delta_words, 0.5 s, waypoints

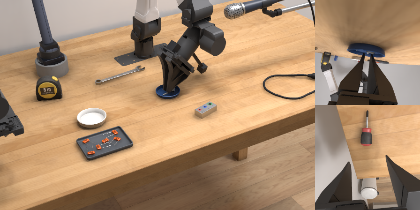R -408 706 957, -7 100 6, 86 3 50, 75. L 8 799 1300, -62 65 -44, 58 0 -81, 13. Camera 819, -2 55 84, 100 3 0

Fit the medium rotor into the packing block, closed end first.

R right 0 L down 3 close 1
